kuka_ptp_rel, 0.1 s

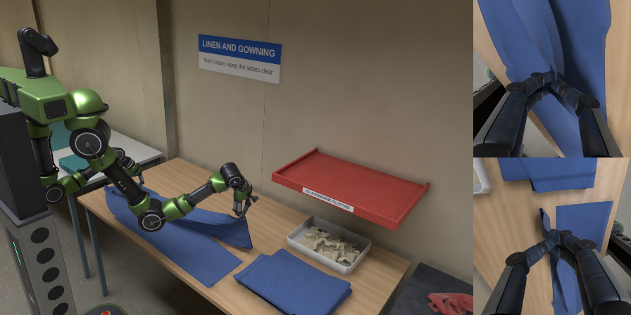R joints 36 21 100 23 -86 150, 549 -503 238, 2 0 -100, -100 0 -2, 0, tips 0 -1 144, 12 3 148, -12 0 145. L joints -2 -10 119 17 -70 154, 460 180 127, 3 0 -100, 89 -45 3, 0, tips 0 6 146, 12 -5 148, -12 -5 147. Torso joints 690. Base. Camera -414 -1325 1107, 67 60 -43, 67 -74 1

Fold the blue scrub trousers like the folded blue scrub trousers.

R: PTP_REL {A1 0.82, A2 -1.24, A3 0.57, A4 1.04, A5 1.07, A6 -0.96}
L: PTP_REL {A1 -0.03, A2 -0.30, A3 0.17, A4 -0.03, A5 0.35, A6 -0.08}
